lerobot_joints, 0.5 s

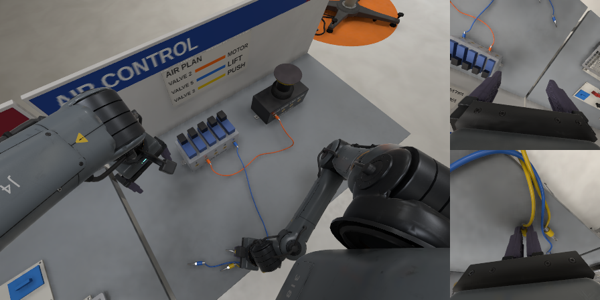R joints 6 40 -95 113 31 -60 36, 154 -79 20, 30 17 -94, -48 88 1, 12. L joints 127 -12 -127 88 -45 37 -167, 455 -86 396, 0 0 -100, 0 100 0, 94. Torso joints 604. Base. Camera 197 -50 896, 26 -35 -90, -80 -59 0
{"right_j1.pos": 6.1, "right_j2.pos": 40.2, "right_j3.pos": -95.1, "right_j4.pos": 113.1, "right_j5.pos": 31.4, "right_j6.pos": -60.0, "right_j7.pos": 36.4, "right_grip.pos": 13, "left_j1.pos": 126.7, "left_j2.pos": -11.6, "left_j3.pos": -126.9, "left_j4.pos": 88.2, "left_j5.pos": -45.5, "left_j6.pos": 37.1, "left_j7.pos": -167.1, "left_grip.pos": 100, "t1.pos": 603.9, "forward.pos": 0.0, "left.pos": 0.0, "turn_left.pos": 0.0}

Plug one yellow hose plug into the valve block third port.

{"right_j1.pos": 8.1, "right_j2.pos": 42.5, "right_j3.pos": -96.6, "right_j4.pos": 118.6, "right_j5.pos": 35.2, "right_j6.pos": -63.6, "right_j7.pos": 35.1, "right_grip.pos": 0, "left_j1.pos": 126.7, "left_j2.pos": -11.7, "left_j3.pos": -126.9, "left_j4.pos": 88.2, "left_j5.pos": -45.5, "left_j6.pos": 37.1, "left_j7.pos": -167.2, "left_grip.pos": 100, "t1.pos": 604.1, "forward.pos": 0.0, "left.pos": 0.0, "turn_left.pos": 0.0}
